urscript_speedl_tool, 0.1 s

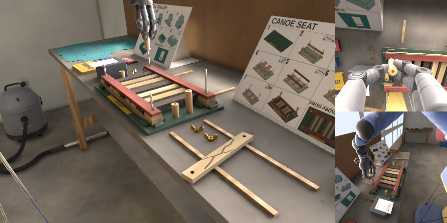R -110 228 1245, 3 100 -5, 51 -6 -86, 7, tips 0 -16 176, 15 14 178, -15 13 177. Base. Camera 1244, -3 43 90, 100 8 0

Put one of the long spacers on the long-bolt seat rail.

speedl(in_tool([0.000, 0.000, 0.000, 0.00, 0.00, 0.00]), a=5)
rq_move(255)
set_thumb([0.000, 0.000, 0.000])
set_index([0.000, 0.000, 0.000])
set_middle([0.000, 0.000, 0.000])
set_base([0.000, 0.000, 0.00])
